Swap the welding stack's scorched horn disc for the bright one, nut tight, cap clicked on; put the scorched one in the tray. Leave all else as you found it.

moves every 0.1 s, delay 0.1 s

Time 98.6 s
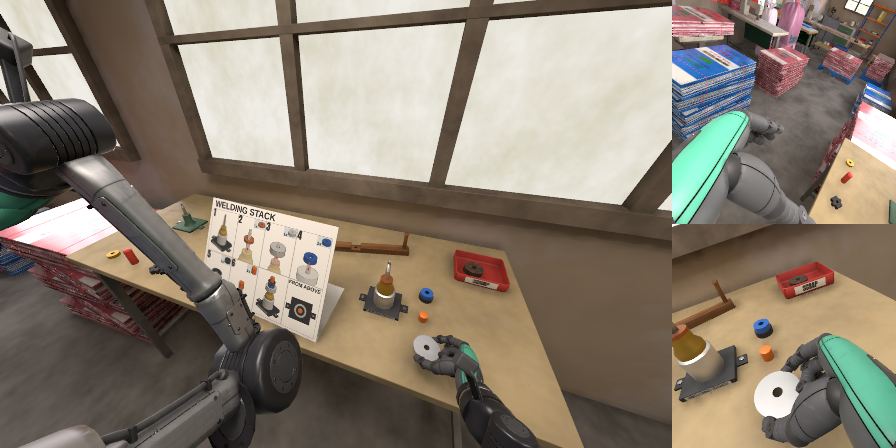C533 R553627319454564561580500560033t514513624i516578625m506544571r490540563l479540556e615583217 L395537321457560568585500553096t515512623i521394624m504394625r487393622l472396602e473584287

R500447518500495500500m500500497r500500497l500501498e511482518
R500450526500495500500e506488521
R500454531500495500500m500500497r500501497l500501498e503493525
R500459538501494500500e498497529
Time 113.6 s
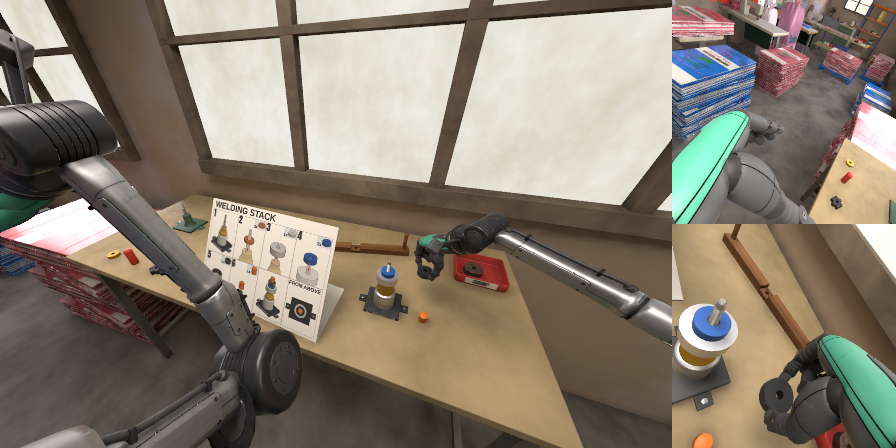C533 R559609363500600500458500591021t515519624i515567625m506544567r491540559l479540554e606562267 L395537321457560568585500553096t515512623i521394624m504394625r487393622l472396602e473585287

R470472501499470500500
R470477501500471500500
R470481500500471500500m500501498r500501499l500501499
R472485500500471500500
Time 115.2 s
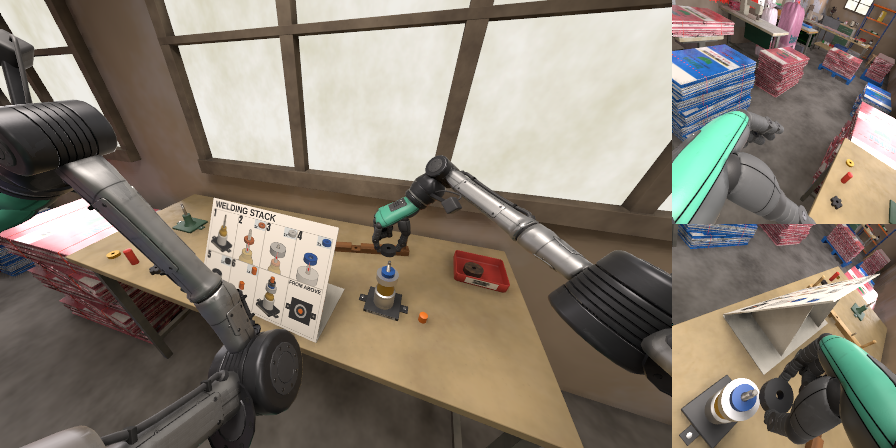C533 R533594364501600500400501500021t515519624i515567625m506545563r490542556l478542551e577553287 L395537321457560568585500553096t515512623i521394624m504394625r487393622l472396602e473585287

R502507482e526510489
R502511483
R500510493
R500512499
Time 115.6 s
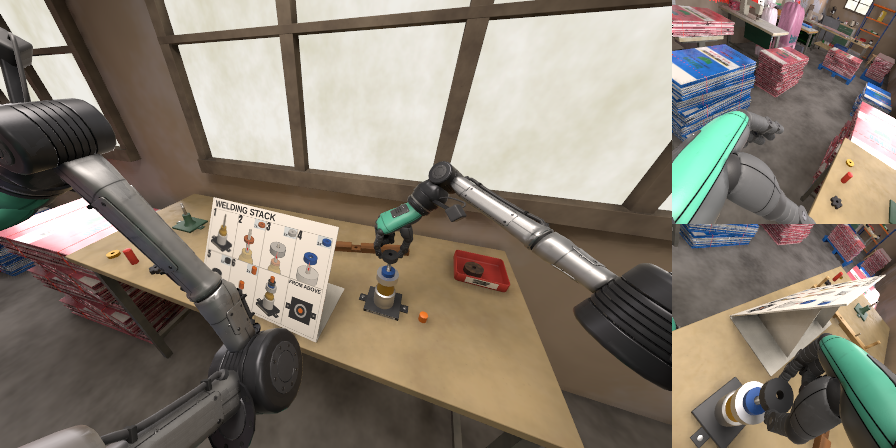C533 R534597359501600501400501500021t515519624i515567625m506545563r490542556l478542551e584556284 L395537321457560568585500553096t515512623i521394624m504394625r487393622l472396602e473584287

R499513500
R500515500
R500515500500503501500
R500510500500516501500
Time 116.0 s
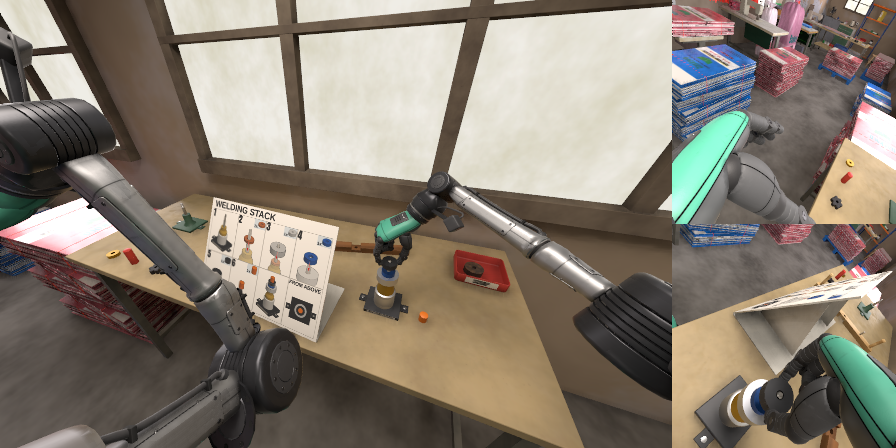C534 R534603358501600500400501500021t515520624i515567625m506545563r490542556l478542551e583559283 L395537321457560568585500553096t515512623i521394624m504394625r487393622l472396602e473584287

R500504500500531500500
R500502500500541500500
R501502500500543500500t504521496r499501500e530503480
R501502500500543501500
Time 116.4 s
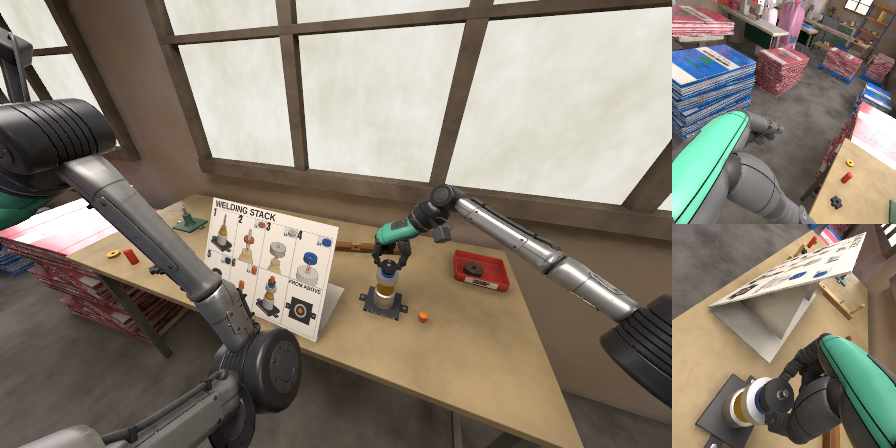C533 R534604359501600500412501548021t514520624i515567625m506545563r490542556l478542551e594562277 L395537321457560568585500553096t515512623i521394624m504394625r487393622l472396602e473584287

R500502500500540501500
R500502499500527501500
R499502499500512500500
hold
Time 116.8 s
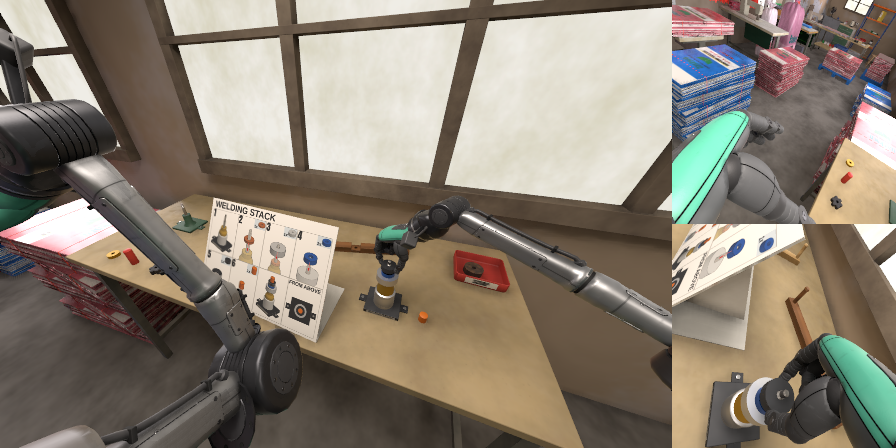C533 R534604359500600500436500577021t514520624i515567626m506545563r489543556l478542551e599562274 L395537321457560568585500553096t515512623i521394624m504394625r487393622l472396602e473584287

hold
Rt504516497i502485496
Rt501505499i500495499
R499502502t500499500i500501500
R498503505t500499500i500501500
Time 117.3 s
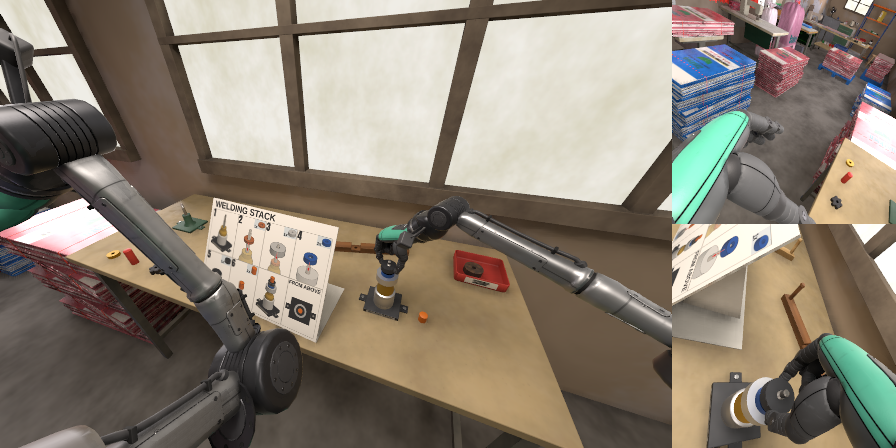C533 R534604360500600500436500577023t514518624i515567626m506545563r489543556l478542551e598562274 L395537321457560568585500553096t515512623i521394624m504394625r487393622l472396602e473584287

R497503511t500499500i500502500
R495502515t500499500i500503500
R490502514t500499500i500507500m500500502r500499501l500499501
R484502511t500499500i500513500m500499506r500499504l500500503
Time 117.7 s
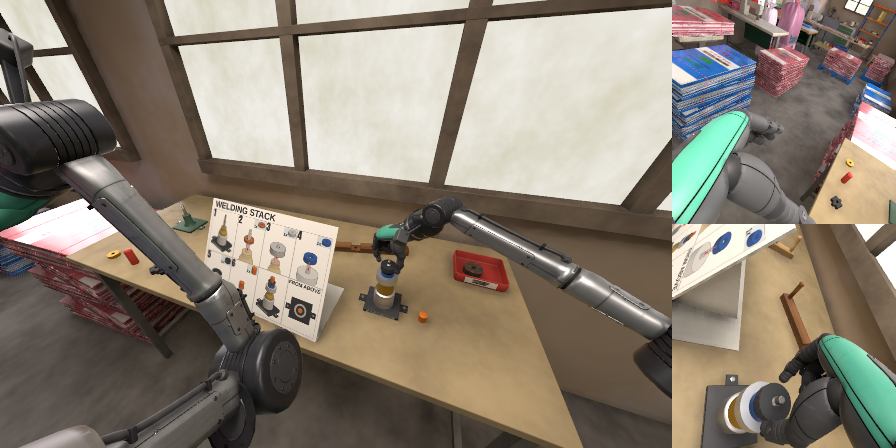C533 R531606364500600499436501577042t513502624i515573626m506545564r490542557l478541551e594562277 L395537321457559568585500553096t515512623i521394624m504394625r487393622l472396602e473584287

R473502506t501498500i500517500m500498507l500499504
R465501505t503497501i500518500m500499507r500499507l501497504
R464500515t507496501i500518500m500500505l501498505e474496516
R472500530t506498501i500516499r500499505
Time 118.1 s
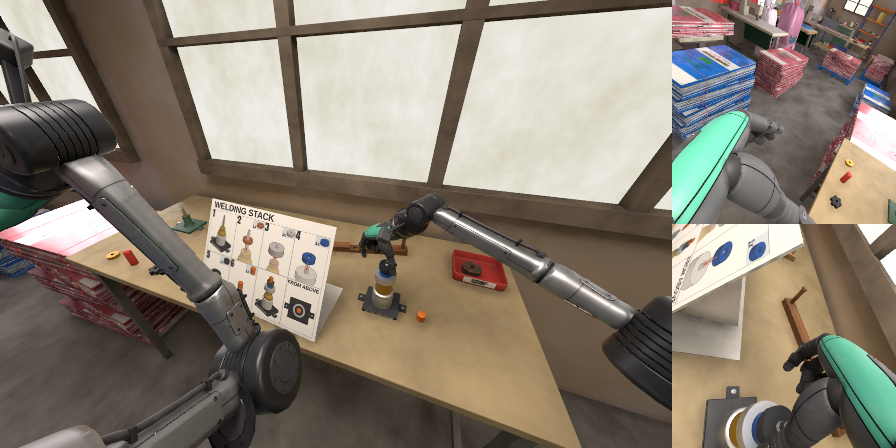C533 R522606366500600499436500577068t518485622i515593626m506543572r490541563l478539556e586562282 L395536321457559568585500553096t515512623i521394624m504394625r487393622l472396602e472584288

R497501535i500513498m500501502r500500502
R518500527t496501500m500500501r500500502l500500502
R533499508t494500500m500500501
R534499488t494498499
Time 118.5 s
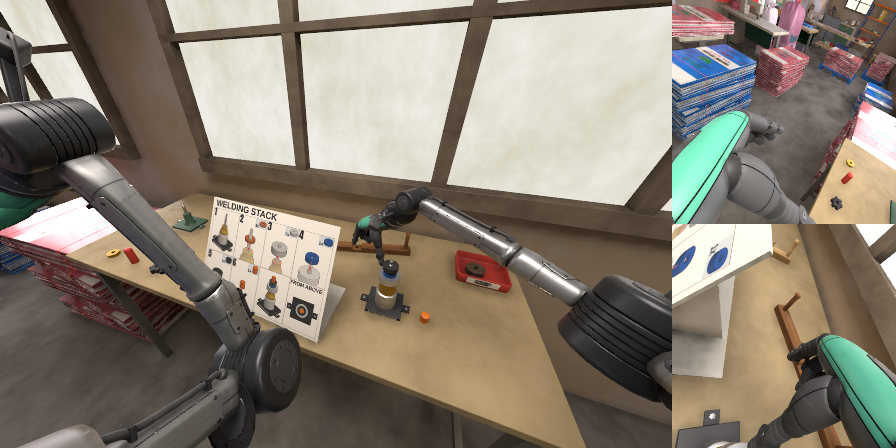C534 R527606375500600500437500577061t517498626i515604624m506543574r490541566l478539560e581559284 L395537321457560568585500553096t515512623i521394624m504394625r487393622l472396602e473584287

R521501472t493492497l501500500
R501501466t499487496
R479500475t503490497
R468500489t507495499
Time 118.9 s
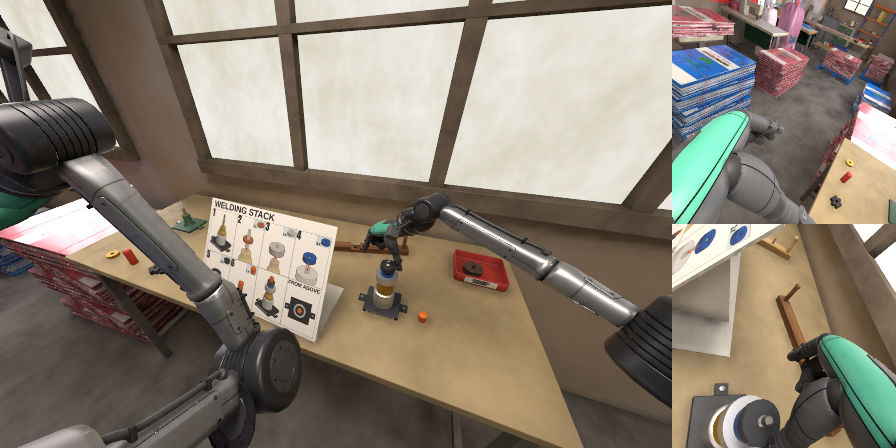C533 R528606366500600500436500577076t510483621i515604624m506543574r490541566l479539560e590562279 L395536321457560568585500553096t515512623i521394624m504394625r487393622l472396602e472584287

R469500510t506501501e476495514
R478499527t505505502
R499500533t500508503
R519500527t497509503
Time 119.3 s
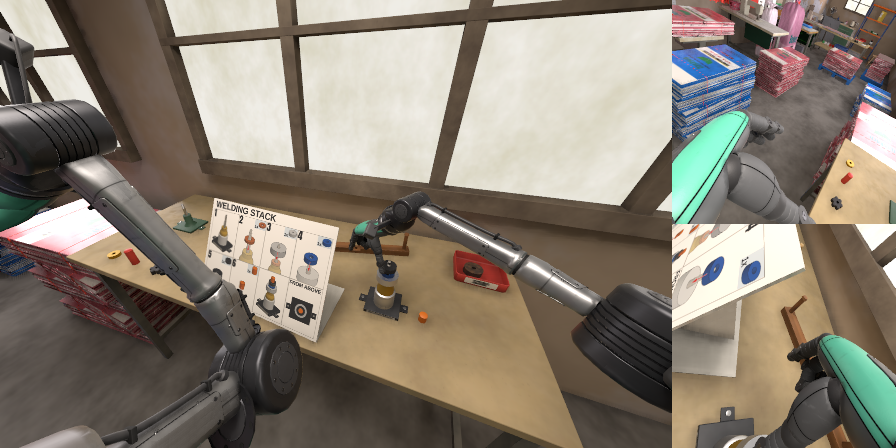C533 R520606373500600499437501577076t525483621i515604624m506543574r490541566l479539560e581560284 L395537321457560568585500553096t515512623i521394624m504394625r487393622l472396602e474585287

R533500509t492506502
R535501490t490500500
R522501473t493493498
R503501465t496487496
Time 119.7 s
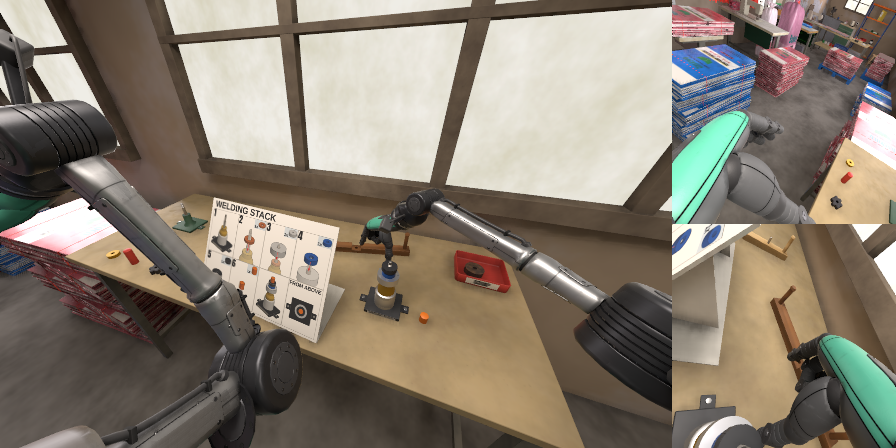C534 R530607371500600500437500577062t511497625i515604624m506543574r490541566l479539560e587561280 L395537321457560568585500553096t515512623i521394624m504394625r487393622l472396602e473584286

R480499473t502489496
R467500488t506495498e493499505
R467499510t509503501
R477498527t507509504
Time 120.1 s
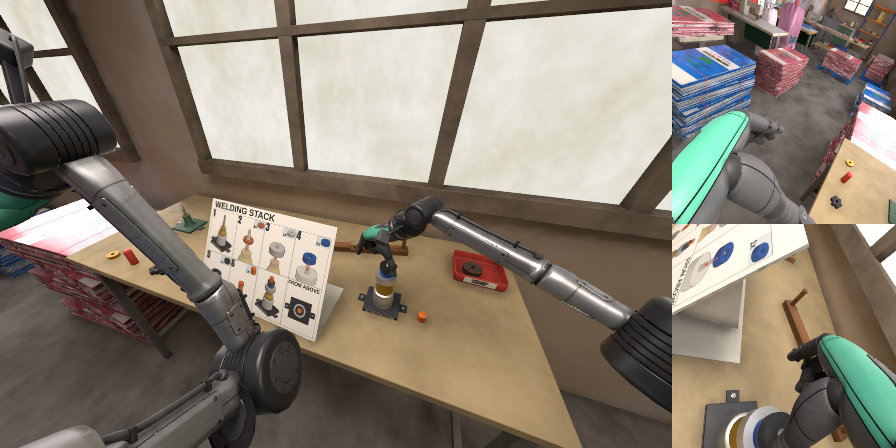C533 R521606368500600500436500577075t520484620i515604624m506543574r490541566l479539560e587562281 L395536321457559568585500553096t515512623i521394624m504394625r487393622l472396602e473584288

R499498533t500512504
R519500527t496510503
R531500508t495503501
R531499489501500500500t497496500
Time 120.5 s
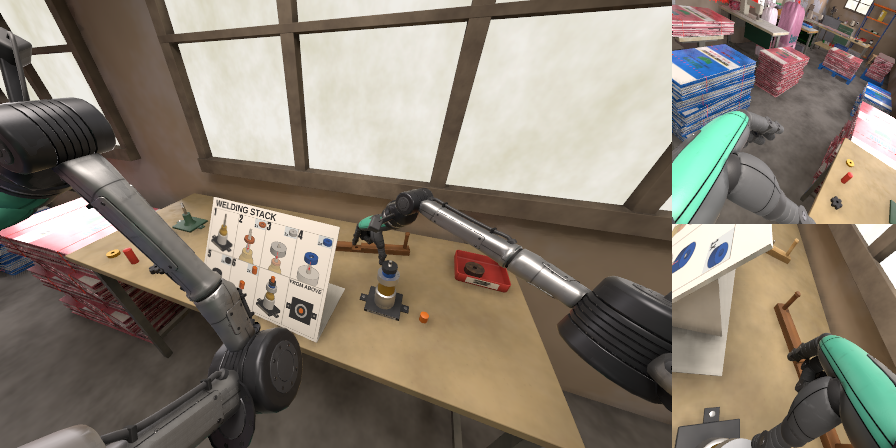C534 R526607375500600499436501577063t517496624i515604624m506543574r490541566l479539560e581560284 L395537321457560568585500553096t515512623i521394624m504394625r487393622l472396602e473584287

R518499473t498493499
R500500467t501489498
R479500475t505490497
R466501489t509494499
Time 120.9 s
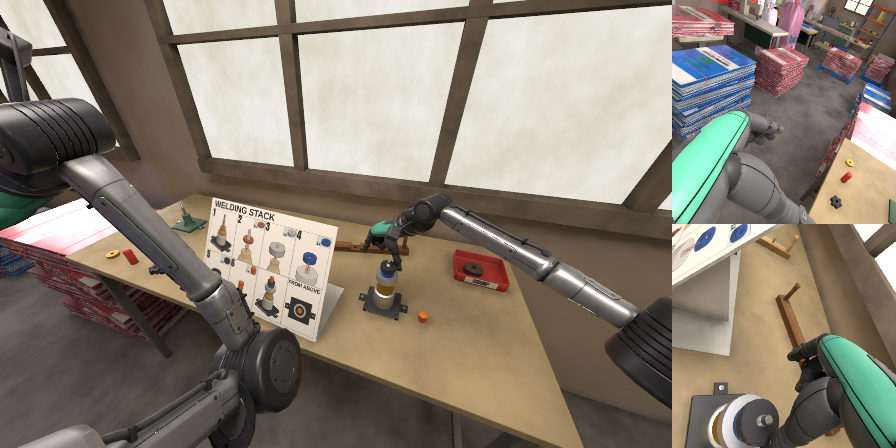C533 R526606365500600500436500577079t510480619i515604624m506543574r490541566l479539560e590562279 L395536321457560568585500553096t515512623i521394624m504394625r487393622l472396602e472584287

R467500510t510501501e475495515
R478500526t507508504
R500500532t501509504
R518500526t496509504
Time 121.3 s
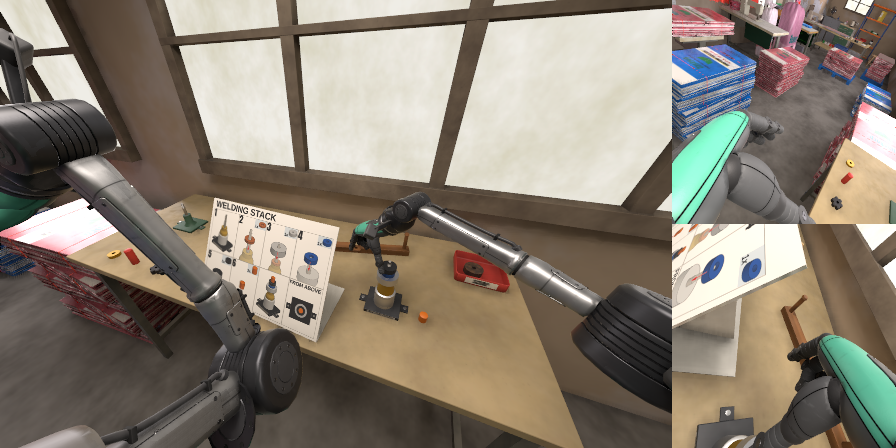C533 R520607372500600499436501577075t526484622i515604624m506543574r490541566l479539560e581561284 L395537321457560568585500553096t515512623i521394624m504394625r487393622l472396602e474584287

R532500509t491506502
R533500490t490500500
R523501471t491493498
R508501462t496487496
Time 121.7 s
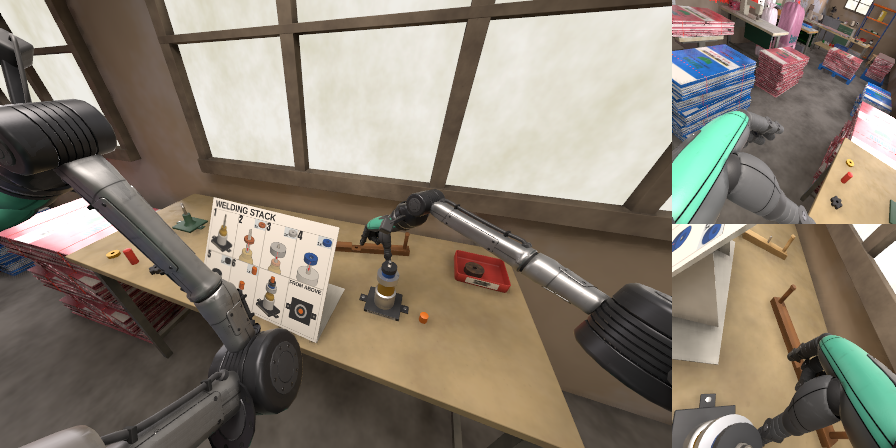C534 R531607371500600500437500577061t510498625i515604624m506543574r490541566l479539560e588561280 L395537321457560568585500553096t515512623i521394624m504394625r487393622l472396602e473584286

R498500470t502487496
Rt506492498
R498500498t504498500
Rt503501501
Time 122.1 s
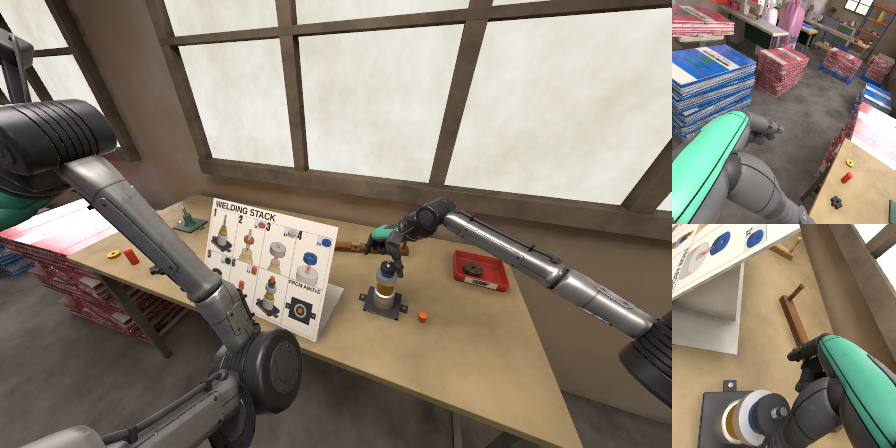C533 R531607364500600500436500577074t514485622i515604624m506543574r490541566l479539560e593563277 L395537321457560568585500553096t515512623i521394624m504394625r487393622l472396602e473584287

hold
hold
hold
hold
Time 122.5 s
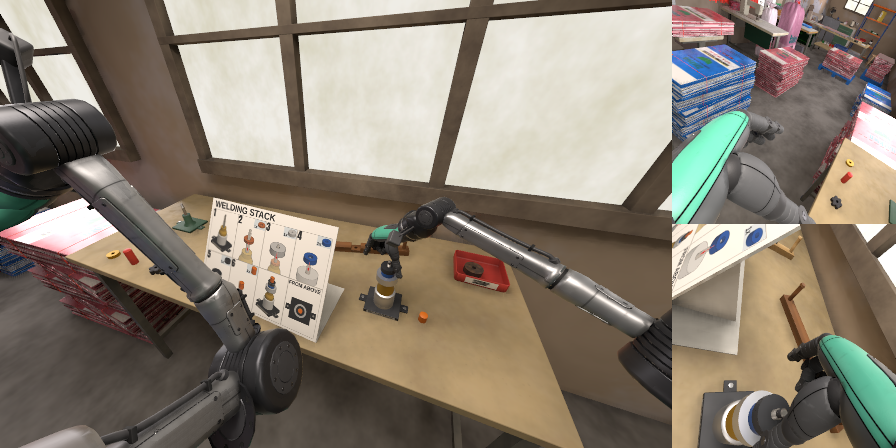C533 R530607364500600500436500577072t515487623i515604624m506543574r490541566l479539560e593563277 L395537321457560568585500553096t515512623i521394624m504394625r487393622l472396602e473584287

R500499500
R500499500
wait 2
R483500501
R468501504e481497512
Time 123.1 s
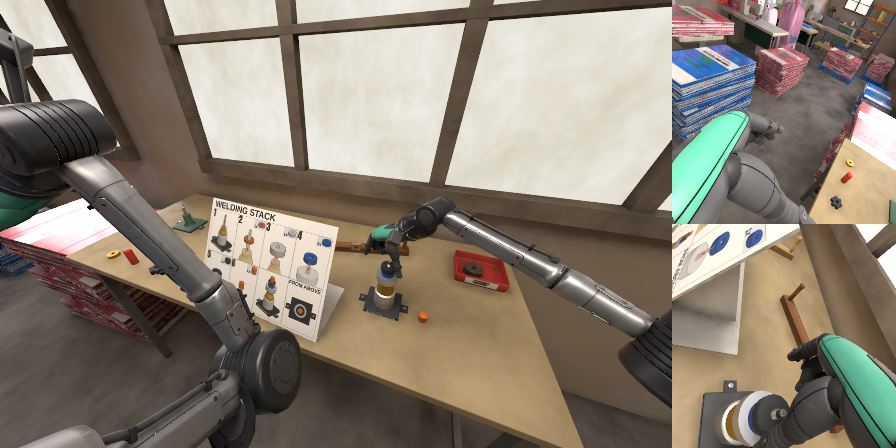C533 R530607364500600500437500577072t515487623i515604624m506543574r490541566l479539560e592563278 L395537321457560568585500553096t515512623i521394624m504394625r487393622l472396602e473584287

R466500515
R479499528t500507503
R500500532t497509503
R519500527t493508502
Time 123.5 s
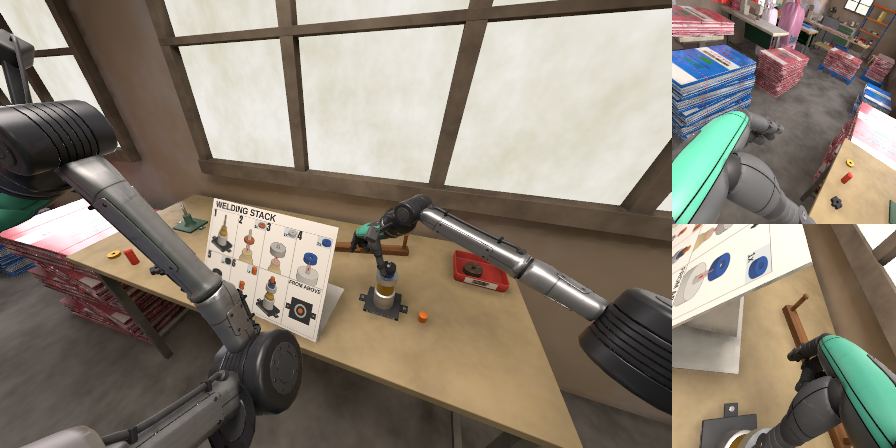C533 R520607371500600499437501577074t522485622i515604624m506543574r490541566l479539560e581561284 L395537321457560568585500553096t515512623i521394624m504394625r487393622l472396602e473585287

R533501509t490504501
R533501490t492499499
R520501473t495494498
R501500466t499491498
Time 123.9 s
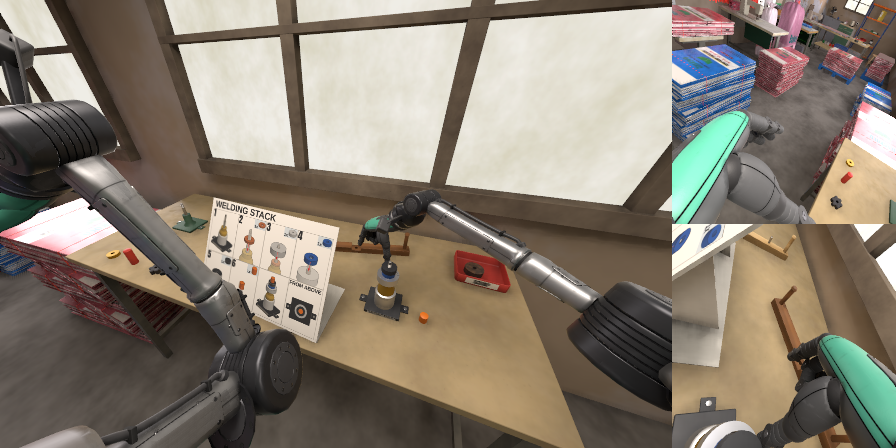C534 R530607371500600500437500577065t509494624i515604624m506543574r490541566l479539560e587562280 L395537321457560568585500553096t515512623i521394624m504394625r487393622l472396602e473584287

R480500474t503493498
R466500489t508495499e492499505
R466500510t511501502
R477500528t510509505
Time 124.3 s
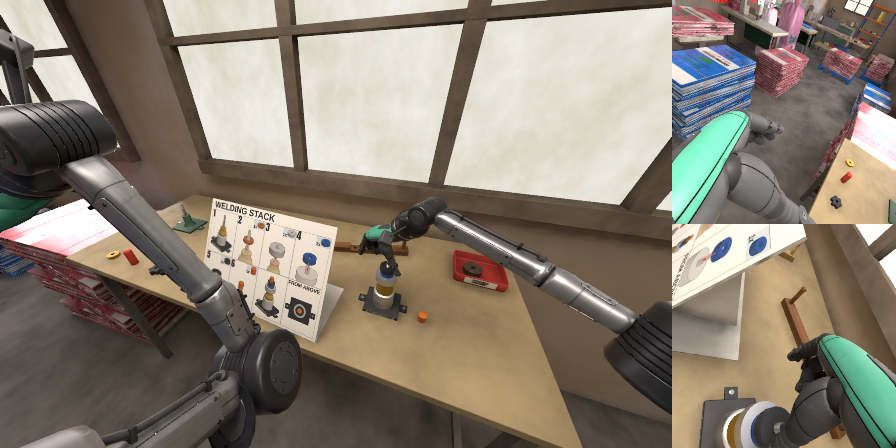C533 R523607365500600500436500577081t511477618i515604624m506543574r490541566l479539560e587562281 L395537321457559568585500553096t515512623i521394624m504394625r487393622l472396602e473585287

R499501534t504512506
R519500529t498511504
R534500510t493507502
R535500489t493501500
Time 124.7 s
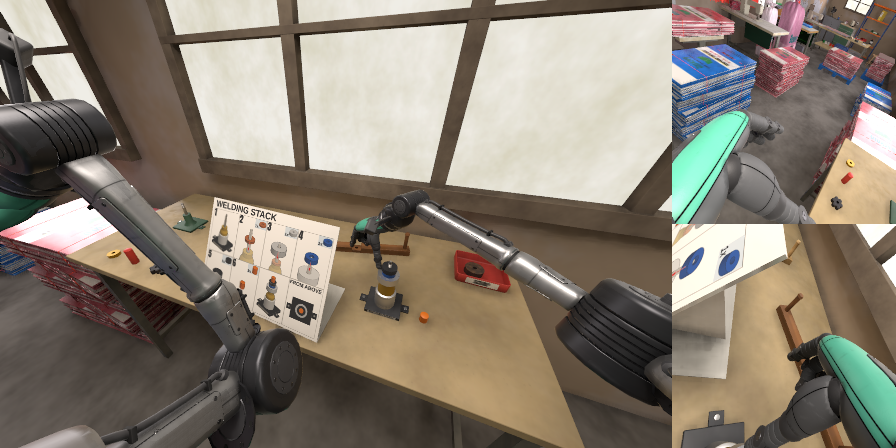C534 R524607376500600499437501577067t520492625i515604624m506543574r490541566l479539560e581560284 L395537321457560568585500553096t515512623i521394624m504394625r487393622l472396602e474584287

R521501471t494495499
R501501464t498490498
R478500472t502491498
R464500488t508493499e491499506
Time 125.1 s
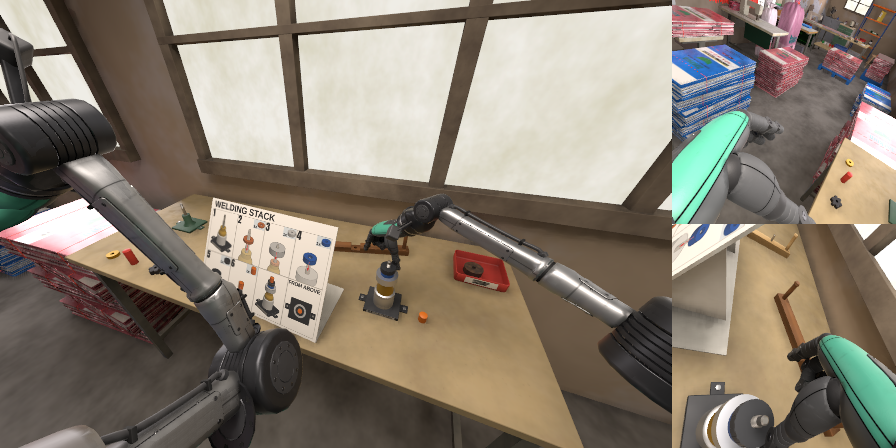C533 R530607366500600500436500577069t507490623i515604624m506543574r490541566l479539560e591563278 L395537321457560568585500553096t515512623i521394624m504394625r487393622l472396602e472584287

R464499511t509499501
R476499529t507506503
R499500535t501507503
R521500529t497506502
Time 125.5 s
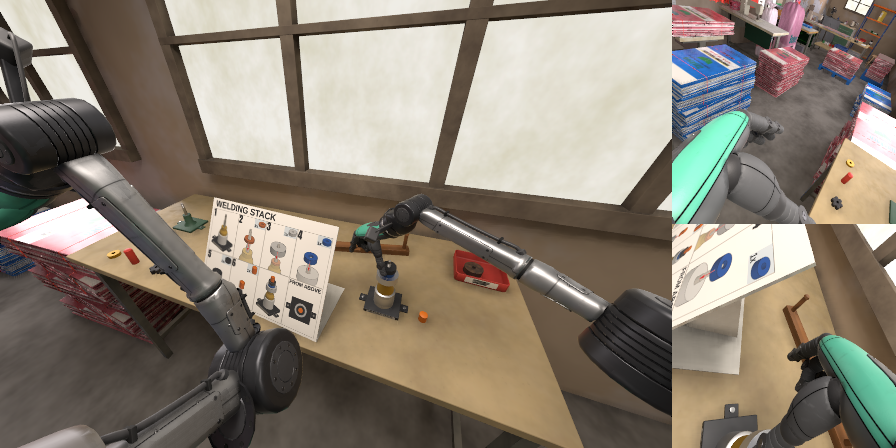C534 R520607373500600499436501577073t522486623i515604624m506543574r490541566l479539560e581561284 L395537321457560568585500553096t515512623i521394624m504394625r487393622l472396602e474584287

R535500509t494504501
R535499487t494499500
R523500468
R506500460t500493498
